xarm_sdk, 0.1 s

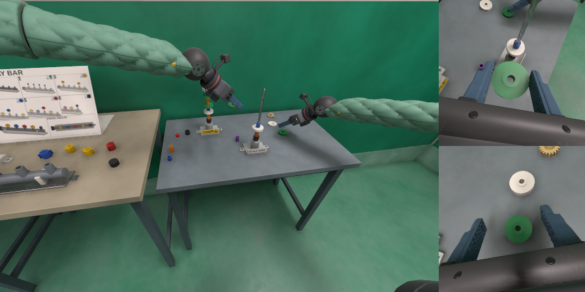R 831 -496 74, 63 33 -71, 46 -89 0, 76. L 721 -183 264, 18 -68 -71, -97 -26 0, 49. Camera 146 -20 546, 76 -13 -64, -18 -98 0
right.set_servo_cartesian([831.3, -496.5, 73.6, 180.0, -45.0, 27.4])
right.set_gripper_position(587)
left.set_servo_cartesian([720.6, -183.0, 263.9, 179.7, -44.5, -74.6])
left.set_gripper_position(376)

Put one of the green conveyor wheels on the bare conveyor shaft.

right.set_servo_cartesian([831.1, -496.4, 73.9, 179.9, -45.0, 27.4])
left.set_servo_cartesian([726.4, -222.4, 303.0, 180.0, -45.1, -75.8])
left.set_gripper_position(272)
